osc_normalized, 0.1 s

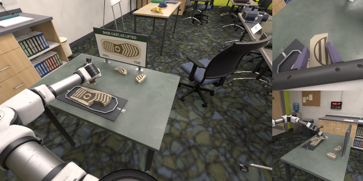R 921 175 83, 71 25 -66, 32 -95 -1, 47. Base. Head -9 44. Camera 251 -13 579, 71 -11 -69, -16 -99 0

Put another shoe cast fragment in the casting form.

[-0.026, 0.068, -0.004, -0.003, 0.007, -0.112, 0.44, 0.000, 0.000, 0.000, 0.000, 0.000]
